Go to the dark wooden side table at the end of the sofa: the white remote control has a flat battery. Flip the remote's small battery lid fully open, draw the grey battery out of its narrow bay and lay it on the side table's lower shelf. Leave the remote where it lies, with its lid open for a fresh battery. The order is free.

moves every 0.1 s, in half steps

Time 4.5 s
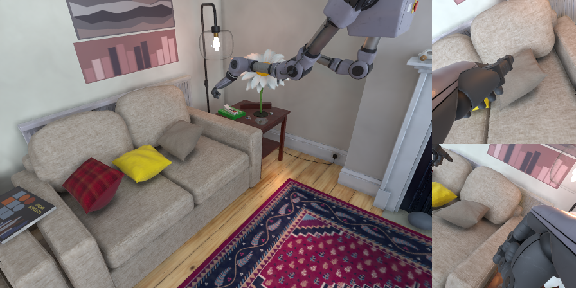C530 R590612637469594486414478545000t521544580i520546624m505544575r489540566l473538560e679580573 L506615593509599512594495465000t565405579i524419605m505416612r486422606l467432591e586563525

R413452470494484520500 L474402510506472490500
R415452471493484520500 L481404517506474492500
R414454469493482520500 L487402522506472492500
R413454470494484520500 L490402527506472490500
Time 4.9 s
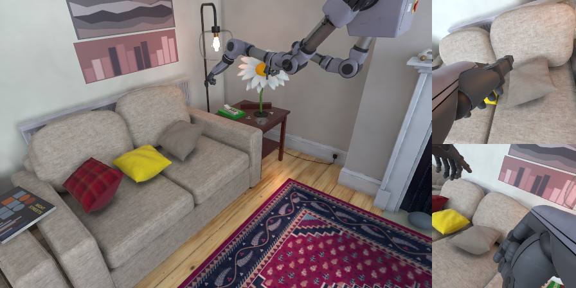C530 R572602630458588477412468536000t521544580i520547624m505544575r489540566l473538560e666578573 L502594596512597519598491484000t565405579i524419605m505416612r486422606l467432591e582557531

R411452470494484520500 L492404529506472490500
R413454471494484520500 L494436520503482495500
R415454471494484520500 L500472508501492498500
R412454468494484520500
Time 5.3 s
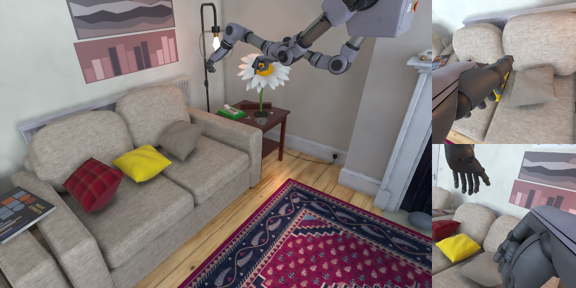C530 R552591623449580468414456527000t521544580i520547624m505544575r489540566l473538560e652574575 L501580601513596524599487498000t565405579i524419605m505416612r486422606l467432591e579550536

R416456469494484520500
R437466478495488515500
R475484492
R498498499
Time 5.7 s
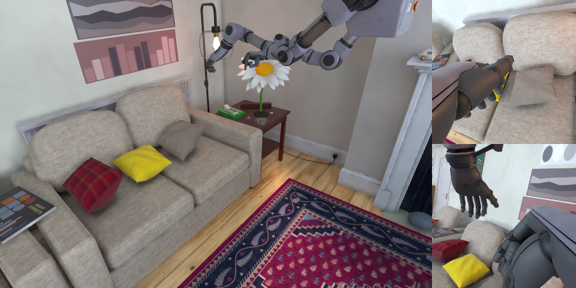C530 R539584618444574461417448521000t521544580i520547624m505544575r489540566l473538560e643569577 L501580600514596524599486498000t565405579i524419605m505416612r486422606l467432591e579550536

hold
hold
B501500502
B504498505
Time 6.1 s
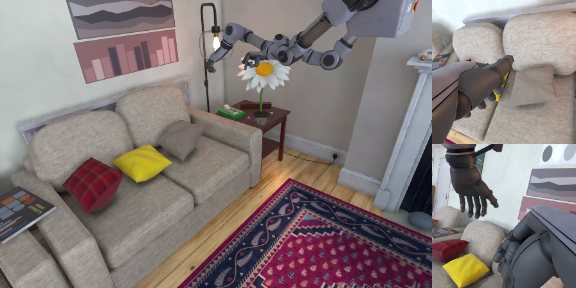C530 R539584618444574461417448521000t521544580i520547624m505544575r489540566l473538560e643569577 L501580600514596524599486498000t565405579i524419605m505416612r486422606l467432591e579550536

B508497510
B511495515
B515494520
B518493524
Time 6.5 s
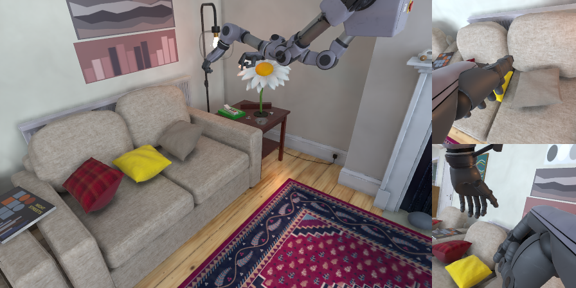C530 R533584617446574459416448518000t521544580i520547624m505544575r489540566l473538560e638569581 L495580598513596525599486503000t565405579i524419605m505416612r486422606l467432591e576550537

B522492528
B526490533
B530489539
B532488543
